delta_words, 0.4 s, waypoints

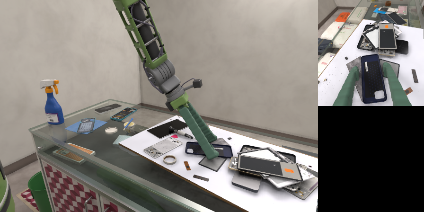R 180 385 617, 56 82 -12, -22 0 -98, 88. Camera 421, -1 35 94, 100 2 0

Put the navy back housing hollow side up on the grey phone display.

R down 3 tipaway 0 close 17
